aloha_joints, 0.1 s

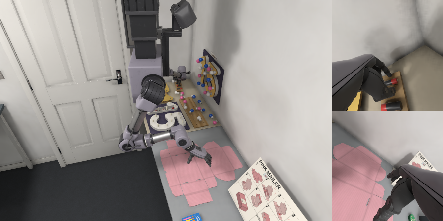R joints -33 8 138 0 -68 0, 295 -303 964, 1 -11 -99, 100 8 0, 96, tips 15 -12 123, 26 105 124, 5 106 125, -16 106 122, -40 102 103. L joints -3 46 45 13 -58 101, 210 791 827, 0 0 -100, 40 -92 0, 15, tips 15 -25 124, 22 -67 126, 5 -44 74, -11 -40 66, -27 -37 60. Torso joints 583. Base. Camera 129 -1194 2082, -2 78 -63, 100 1 -2
[-0.051, 0.797, 0.786, 0.235, -1.005, 1.763, 0.16, 0.015, -0.025, 0.124, 0.022, -0.067, 0.126, 0.005, -0.044, 0.074, -0.011, -0.040, 0.066, -0.027, -0.037, 0.060, -0.572, 0.139, 2.410, 0.003, -1.190, -0.001, 1.00, 0.015, -0.012, 0.123, 0.026, 0.105, 0.124, 0.005, 0.106, 0.125, -0.016, 0.106, 0.122, -0.040, 0.102, 0.103, 0.583, 0.000, 0.000, 0.000]

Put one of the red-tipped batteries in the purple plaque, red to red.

[-0.050, 0.795, 0.781, 0.230, -1.000, 1.765, 0.16, 0.015, -0.025, 0.124, 0.022, -0.066, 0.126, 0.005, -0.044, 0.074, -0.012, -0.040, 0.066, -0.027, -0.038, 0.060, -0.573, 0.140, 2.410, 0.004, -1.190, 0.000, 1.00, 0.015, -0.012, 0.123, 0.026, 0.105, 0.124, 0.005, 0.106, 0.125, -0.016, 0.106, 0.122, -0.040, 0.102, 0.103, 0.583, 0.000, 0.000, 0.000]
